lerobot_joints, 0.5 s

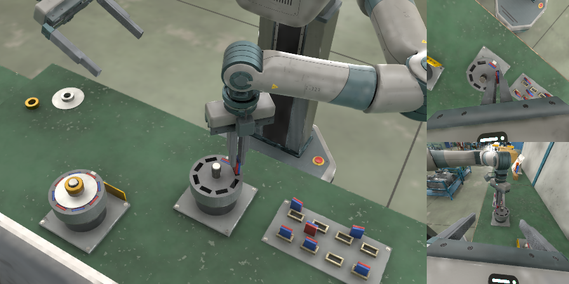R joints 68 34 -33 93 -70 88 -32, 627 -100 319, -4 86 -51, 100 1 -5, 128. L joints 90 38 -82 100 92 -98 -69, 615 195 142, 0 0 -100, -74 67 0, 9. Torso joints 682. Camera 1182 503 936, -55 -36 -75, -55 84 0
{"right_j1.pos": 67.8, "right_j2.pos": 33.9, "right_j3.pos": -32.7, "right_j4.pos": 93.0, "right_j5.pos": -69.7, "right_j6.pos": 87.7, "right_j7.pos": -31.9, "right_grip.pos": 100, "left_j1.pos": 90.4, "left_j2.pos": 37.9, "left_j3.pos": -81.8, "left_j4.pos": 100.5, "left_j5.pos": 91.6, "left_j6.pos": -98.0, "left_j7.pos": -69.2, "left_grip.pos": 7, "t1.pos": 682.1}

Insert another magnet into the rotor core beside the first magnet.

{"right_j1.pos": 67.8, "right_j2.pos": 33.9, "right_j3.pos": -32.7, "right_j4.pos": 93.0, "right_j5.pos": -69.7, "right_j6.pos": 87.7, "right_j7.pos": -32.0, "right_grip.pos": 100, "left_j1.pos": 89.1, "left_j2.pos": 38.1, "left_j3.pos": -82.2, "left_j4.pos": 101.0, "left_j5.pos": 90.4, "left_j6.pos": -97.0, "left_j7.pos": -69.0, "left_grip.pos": 0, "t1.pos": 682.1}
